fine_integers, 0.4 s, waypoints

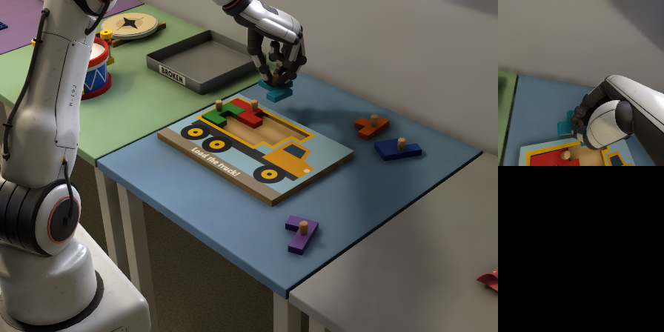R 712 244 96, 1 1 -100, 90 -44 1, 4, tips 21 53 176, 33 75 178, 9 81 178, -15 61 80, -31 59 72. Base. Camera -196 -945 870, 47 68 -56, 81 -59 -2
71157,24416,9553,-26615,-16681,-164,396,2142,5252,17619,3339,7466,17774,864,8090,17823,-1469,6107,7957,-3128,5937,7226,0,0,0

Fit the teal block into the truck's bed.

68441,21984,9566,-29683,-10499,50,0,2069,6076,17379,3291,7281,17712,890,7436,17523,-1504,6155,7923,-3062,5930,7222,1,2,0
